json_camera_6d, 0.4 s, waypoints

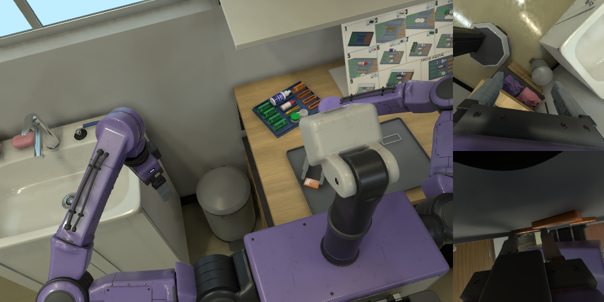R 264 83 1128, -26 96 5, 90 26 -34, 44. L -177 76 891, 14 56 82, -69 -54 48, 93. Base. Camera 1827, -14 -56 -82
{"right": {"position": [0.264, 0.083, 1.128], "rotation": [0.343, 0.039, 0.939, 0.903, 0.261, -0.341], "gripper": 0.044}, "left": {"position": [-0.177, 0.076, 0.891], "rotation": [-0.713, 0.630, -0.306, -0.687, -0.542, 0.483], "gripper": 0.093}, "base": [0.000, 0.000, 0.000]}

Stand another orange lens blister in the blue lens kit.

{"right": {"position": [0.262, 0.075, 1.116], "rotation": [0.343, 0.036, 0.939, 0.904, 0.259, -0.340], "gripper": 0.041}, "left": {"position": [-0.177, 0.076, 0.891], "rotation": [-0.719, 0.626, -0.302, -0.681, -0.547, 0.487], "gripper": 0.093}, "base": [0.000, 0.000, 0.000]}
